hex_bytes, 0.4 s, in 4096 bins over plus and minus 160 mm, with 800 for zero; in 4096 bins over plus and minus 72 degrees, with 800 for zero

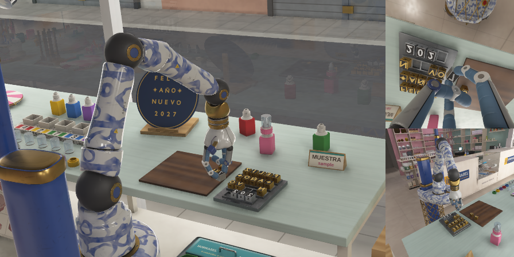R 13 860 1676, 0 100 1, -69 -1 72, 28, tips 0 28 103, 18 8 148, -16 7 147. Base. Camera 938, -3 39 92, 100 9 0

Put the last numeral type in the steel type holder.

84D6A08217FE8016ADE7F800800800800800800800800800800800800
